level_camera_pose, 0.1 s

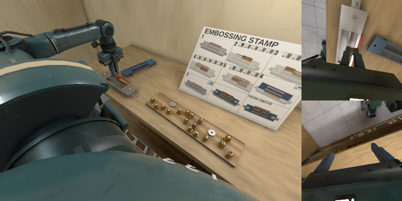R 438 184 -236, 0 100 0, -65 0 76, 110. L -188 379 555, 0 100 0, 64 0 77, 13. Base. Head 49 47. Camera 441, 0 73 68, 100 0 0
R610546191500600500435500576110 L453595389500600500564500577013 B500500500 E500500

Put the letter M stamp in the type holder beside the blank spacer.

L453596389500600500564500577000
